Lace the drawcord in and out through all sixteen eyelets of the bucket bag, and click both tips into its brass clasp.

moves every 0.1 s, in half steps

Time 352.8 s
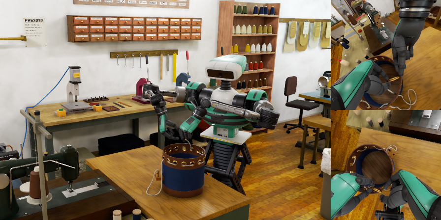C515 R519650693585553501451578462009t515530625i515564625m506544573r490540566l479540559e478612788 L530653683503595531583480553000t515462624i516443626m506455563r490457556l478458550e632621676

R515548534520534490500 L491542478509546502500
R515554529520536490500 L492546484509548504500
R519556522518536489500e495508516 L494548491508548506500
R518548513514532491500 L498542496508542506500
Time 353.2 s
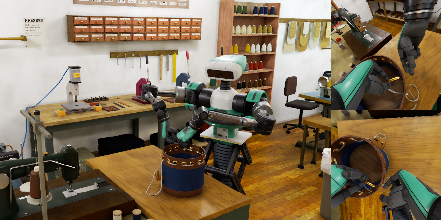C515 R523662699587547484451587489009t515530625i515564625m506544574r490540566l479539560e476614794 L528664679514593535596479517000t515462624i516443626m506455563r490457556l478458550e627629677

R512534507509524494500 L498530499506530505500
R509520504507514498500 L500518500505518504500
R503508502
hold
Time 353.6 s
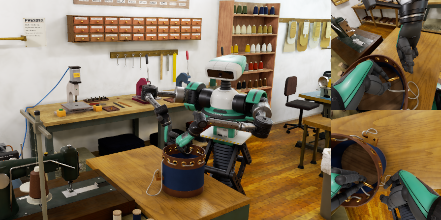C515 R525667700586546476453588499009t515530625i515564625m506544574r490540566l479539560e476615795 L528669679517592536598482501000t515462624i516443626m506455563r490457556l478458550e625632678

hold
hold
R501498498 L500500503499494502500
L502500507499488502500
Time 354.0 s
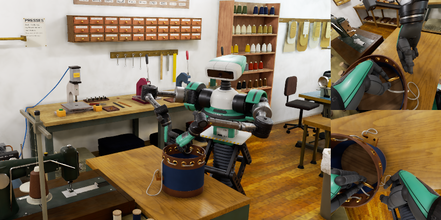C515 R525667700586546476453588499009t515530625i515564625m506544574r490540566l479539560e476615795 L528668680516592536598482503000t515462624i516443626m506455563r490457556l478458550e626632678

R502500497 L503500512499488502500
R504502495 L503500520e512494497
R506502495 L501500526500498500500
R505502494 L498500529t502490497
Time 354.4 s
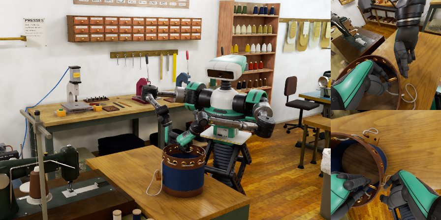C515 R526667699586546476453588499009t515530625i515564625m506544574r490540566l479539560e476615793 L529669684513592536598483509000t515462624i516443626m506455563r490457556l478458550e629632677

R505502494 L499500527
R505502494 L500500523
L501498516
hold
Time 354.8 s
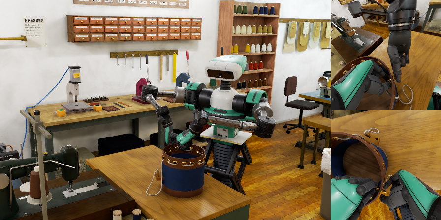C515 R526668697586546476453588499009t515530625i515564625m506544574r490540566l479539560e476616792 L529669688513592536598483509000t516462624i516443626m506455563r490457556l478458550e629632677

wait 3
Rt500506500i500495500
hold
Rt500506500i500495500
Rt500506500i501494500
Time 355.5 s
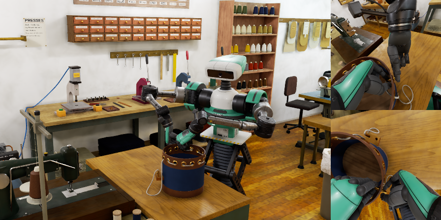C515 R526668698586546476453588499001t515536625i516559626m506544574r490540566l479539560e476616792 L529669688513592536598483509000t516462624i516443626m506455563r490457556l478458550e629632677

Rt500505500i501495500
Rt500501499i500498499
Rt501506498i501494498r500500499l500500499
Rt501510496i501490496m500500497r500500497l500500498
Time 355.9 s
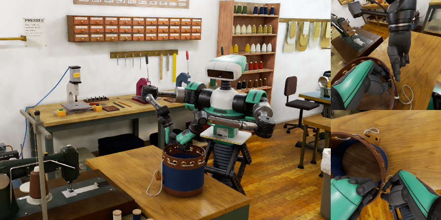C515 R526668698586546476453588499000t515537625i516558626m506544574r490540566l479539559e476616792 L528669688513592536598483509000t516462624i516443626m506455563r490457556l478458550e629632677

Rt501513495i502488495l501500497
Rm500500497r500500497
Rt501513496i502488496m500500497r500500497l501501497
Rm500500497r500500497
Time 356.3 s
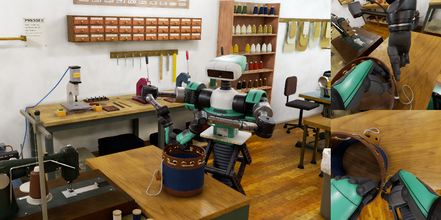C515 R526668698586546476453588499000t515538624i516557625m506544571r490540563l479539557e476616792 L528669688513592536598483509000t516462624i516443626m506455563r490457556l478458550e629632677

Rt501512496m500500497r500500497l500500498
Rm500500497r500500497l500500498
hold
Rm500500497r500501497l500501498
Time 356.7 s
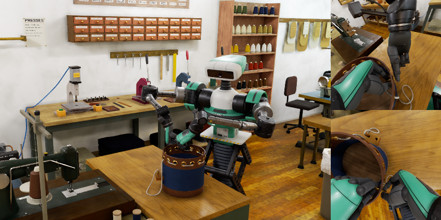C515 R526668698586546476453588499000t515538624i516557626m506544567r490540559l479540554e476616792 L528669688513592536598483509000t516462624i516443626m506455563r490457556l478458550e629632677

hold
Rm500500497l500501498
hold
Rm500501498r499501499l500501499
hold
Lt501495498i501505498
Rr500502499 Lt499500500i500501500
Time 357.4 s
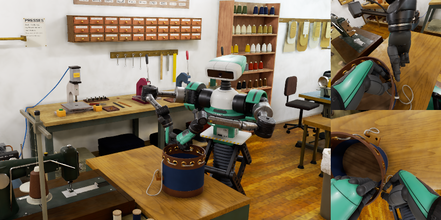C515 R526668698586546476453588499000t515538624i516557626m506546563r490542556l478541551e476616792 L528669688513592536598483509000t516462624i516443626m506455563r490457556l478458550e629632677

Lt500501500i500499500
Lt500502500i500498500
Li500498500
Lt500503500i499497500
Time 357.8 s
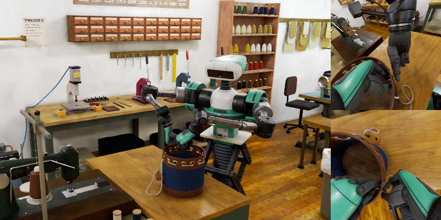C515 R526668698586546476453588499000t515538624i516557626m506546563r490543556l478542551e476616792 L528669688513592536598483509002t516465624i517441626m506455563r490457556l478458550e629632677

hold
Lt500503500m500502503r500502504l500502504
Lm500501503r500501504l500501503
Lt500501500m500501507r500502507l501502506
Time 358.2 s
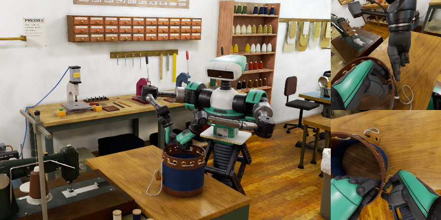C515 R526668698586546476453588499000t515538624i516557626m506546563r490543556l478542551e476616792 L528669688513592536598483509006t515468625i516438626m506456565r490459559l478460553e629632677

Lm500500504l501501503
Lr500500504l500500502
R501500506 L500498497m500500502r500500502l500500502
R498498516 L499494494m500500502r500500502
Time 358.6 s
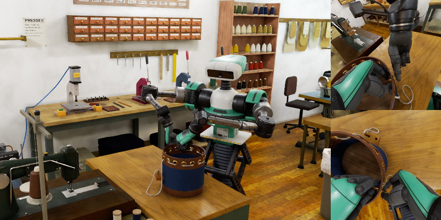C515 R527668698586546476453588499000t515538624i516557626m506546563r490543556l478542551e476616792 L528668688513592536598483509006t515468625i516438626m506456570r490459564l478460557e629632677

R496496525 L499492492m500500502r500500502
R498496529 L500490490m500500502r500500502l500500502
R498496529 L500488490m500500502
R496494525 L499486492m500500502
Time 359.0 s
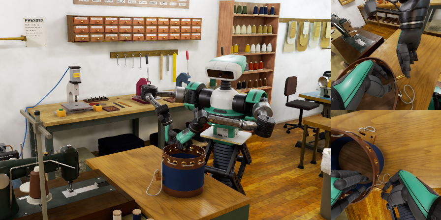C515 R526667703586546476453588499000t515538624i516557626m506546563r490543556l478542551e475616798 L528667686513592536598483509006t515468625i516438626m506457572r490459566l478460559e628631677

R496492522 L498488493m500500502
R499494522 L498488493m500500502
R501498518 L499490494
hold
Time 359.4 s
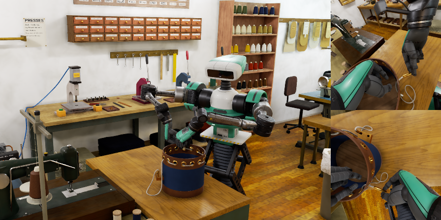C515 R525666708586546476453588499000t515538624i516557626m506546563r490543556l478542551e474616802 L528664684513592536598483509006t515468625i516438626m506457574r490459566l478460559e628630677

R500500503
hold
hold
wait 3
R501494516 Lt500502500i500498500
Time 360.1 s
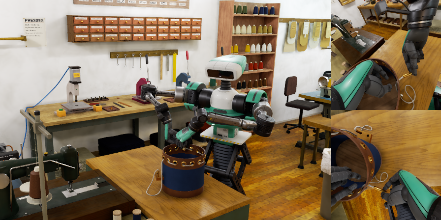C515 R525666708586546476453588499000t515538624i516557626m506546563r490543556l478542551e474616803 L528664684513592536598483509006t515468625i516438626m506457574r490459566l478460559e628630677

R503488532 L500498500
R502480547498500499500
R504476551t502512496i502487495
R503476532500496500500 L503494500501498498500
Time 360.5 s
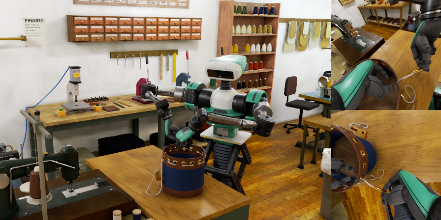C515 R526662718586545476453588499000t515538624i516557625m506546563r490543556l478542551e474616811 L528664684513592536598483509009t515470625i516437626m506456574r490459566l478460559e627630677

R500476503502494501500 L504488498501494496500
R499472459500488503500e501478453 L502464501500490493500
R498466426499482504500e507472415 L498442506500486490500
R499460412500480507500e513474397 L498432509500484490500
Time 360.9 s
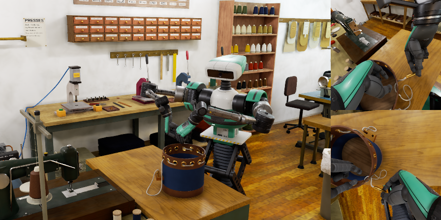C515 R526657711587547483452587495000t515538624i516557625m506546563r490543556l478542551e475612803 L528657685515591538596478515009t515470625i516437626m506456574r490459566l478460559e626626677

R501462416501484508500e521478406 L499438512499486492500
R502474441500490507500e519482432 L500464513498490493500
R503486470498494503500 L503492512
R502496491 L506516512
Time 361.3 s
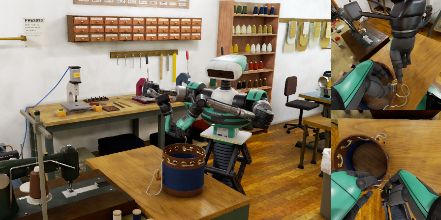C515 R526651698586551491448585490000t515538624i516557625m506546563r490543556l478542551e478609788 L528649687516591538594474523009t515470625i516437626m506456574r490459566l478460559e625620678

L506522512
L502516507
hold
hold
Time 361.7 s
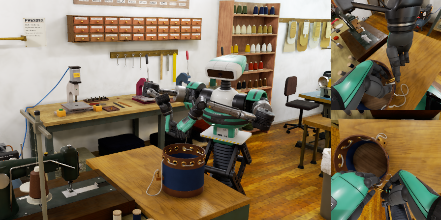C515 R526651698586551491448585490000t515538624i516557625m506546563r490543556l478542551e478609788 L529652689516591538594474523009t515470625i516437626m506456574r490459566l478460559e626622677

hold
hold
hold
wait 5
L502498501t500496500i500504500
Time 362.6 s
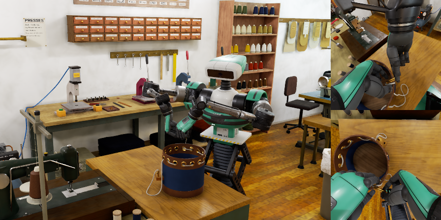C515 R526651698586551491448585490000t515538624i516557625m506546563r490543556l478542551e478609788 L529652689516591538594474522009t515470625i516437626m506456574r490459566l478460559e626622677

Lt500494500i500506500
L502496501t500494500i501507500
Lt500494500i501507500
Lt500495500i501507500
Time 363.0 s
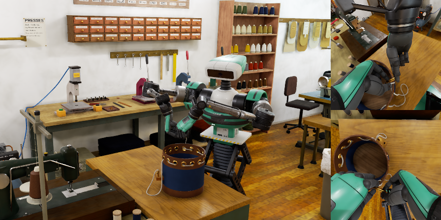C515 R526651698586551491448585490000t515538624i516557625m506546563r490543556l478542551e478609788 L529652689516591538594474522000t515464625i516443627m506456574r490459566l478460559e626622677

L500500500t500497499i500504499
Lt500493497i501508496m500500498r500500498l501500499
Lt501488495i502511495m500500497r500500497l501500497
Li502510496m500500497
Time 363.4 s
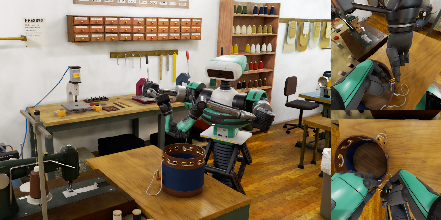C515 R526651698586551491448585490000t515538624i516557625m506546563r490543556l478542551e478609788 L529652689516591538594474523000t515464624i516445626m506456573r490459565l479460558e626622677

Lt501487496i502512496m500500497r500500497
Lt501488497m500500497r500500497l501500498
Lm500500497l501500498
Rt501509497i502491497 Lm500500497r500500497l500500498
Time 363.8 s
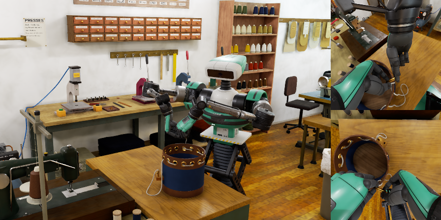C515 R526651698586551491448585490000t515538624i516557625m506546563r490543556l478542551e478609788 L529652689516591538594474522000t515463625i516444626m506456569r490460561l479460555e626622677

Rt500503499i500497499 Lm500500497r500500497l500500498
Rt500499500i500501500
Rt500499500 Lm500500497r500499497l500499498
Rt500498500i500502500
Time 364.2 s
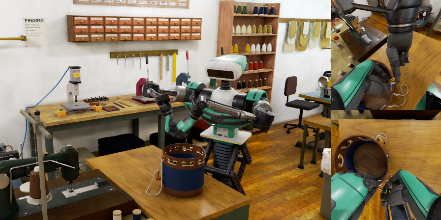C515 R526651698586551491448585490001t515536625i516558626m506546563r490543556l478542551e478609788 L529652689516591538594474522000t515463625i516444626m507456566r491460558l479460553e626622677

Rt500498500i499502500
Rt500494500i499506500m500500502r500499501l500499501 Lm500499498r499499499l500499499
Rt500495500i499504500r500499502l501498503
Rm500499504r500498506l500498505
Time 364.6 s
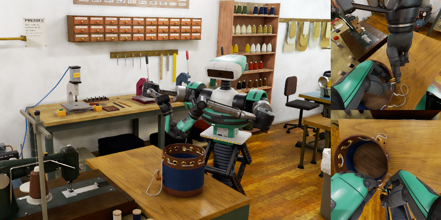C515 R526651698586551491448585490009t515531625i515563626m506546565r490542557l478540553e478609788 L529652689516591538594474522000t515463625i516444626m507455563r490458557l478459552e626622677

Rm500498507r500499504 Lr500499499
Rr500497504
Rm500501504r500499505l501500502
R497498500m500500502
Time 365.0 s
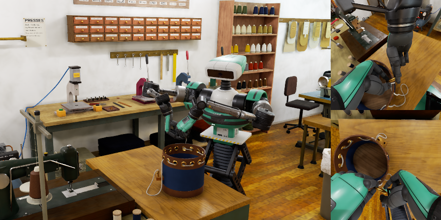C515 R526651698586551491448585490008t515530625i515563626m506544571r490540562l478539556e478609788 L529652689516591538594474522000t515463625i516444626m507455563r490457556l478459551e626622677

R489492502m500500502l501500502
R478486503m500499503l500500502
R473484502499498502500r500500501 L502494501504498501500
R473486502498494503500l500500502 L504486501509498504500
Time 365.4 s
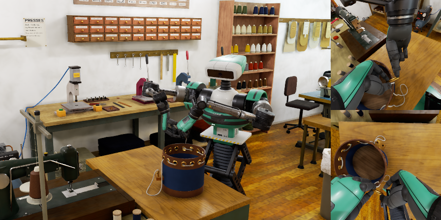C515 R521649698585551492448585489008t515530625i515563626m507543574r490540566l478539559e478609789 L529651689516590540594474523000t515463625i516444626m507455563r490457556l478459551e626622677

R477488497491486506500 L510466503521496509500
R478490493484478511500 L515444506534494515500
R478490493480470513500 L516426509543494520500e531510496
R475490493478466513500 L516418512549494522500
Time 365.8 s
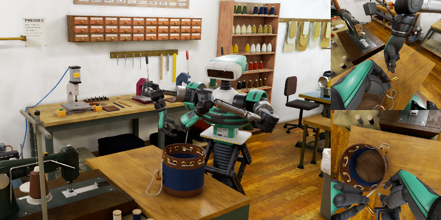C515 R516647697582557501446578470008t515530625i515563626m507543574r490540566l479539560e478609789 L531638691503579562596480521000t515463625i516444626m507455563r490457556l478459551e631624676

R473490492478466513500 L514414515551494521500
R473490492479466514500 L512414514550496520500
R475492493479464514500e501498498 L510416513550498520500
R475490493479464514500e500496503 L509416512551498521500
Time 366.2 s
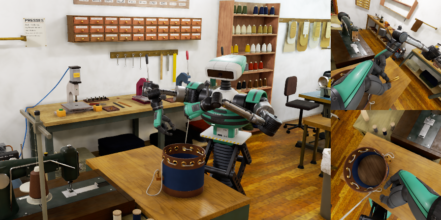C515 R510645696574566512450566444008t515530625i515563626m507543574r490540566l479539560e478609789 L533619695491551586598488518000t515463625i516444626m507455563r490457556l478459551e635629676

R475488493479466514500 L509416512551500521500
R476488492478466513500 L509416512550502520500
R475490493478466513500 L507416510550502520500e498526503
R472490494479466514500 L504416511551502521500e495526504
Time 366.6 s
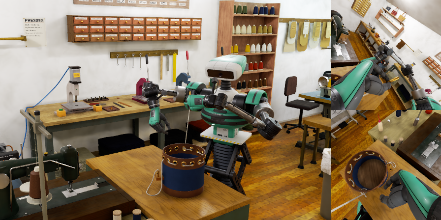C515 R504643695563575518461551424008t515530625i515563626m507543574r490540566l479539560e478610789 L535599698486515598599497514000t515463625i516444626m507455563r490457556l478459551e635634677

R475490493478466516500 L503416510551504521500e481538508
R478488493479466514500 L504414511550506520500e460552517
R479490494483470512500 L504410511544504518500e457544517
R482492497487478510500 L506400512534500515500
